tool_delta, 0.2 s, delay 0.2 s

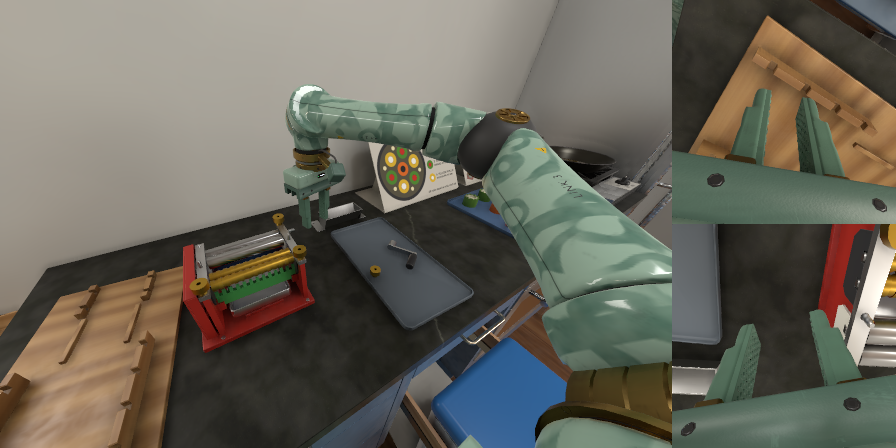R -46 272 423, 0 100 -1, -69 -1 -73, 40. L -448 289 9, 0 100 -1, -70 0 71, 22. Base. Head -29 34. Camera 1349, 0 57 83, 100 0 0

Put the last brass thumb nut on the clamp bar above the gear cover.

R553468540500501447500 L500500500500500500500 B500500500 E500500
